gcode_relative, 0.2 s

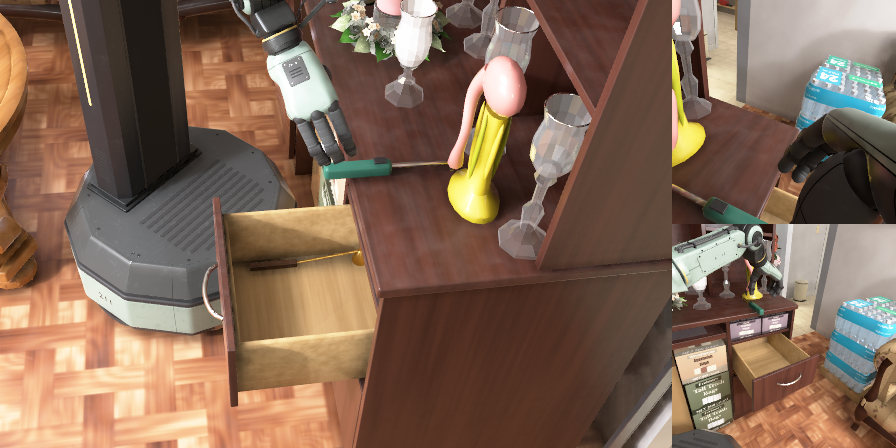R 536 -142 449, 27 31 -91, 75 -66 0, 68, tips 19 13 149, 27 99 150, 5 100 150, -16 101 145. Camera 1066 -1005 1360, -34 57 -75, 81 58 7

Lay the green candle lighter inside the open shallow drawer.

G91 G1 X2.7 Y2.3 Z-1.9 A0.2 B0.0 C-0.8 S67.4
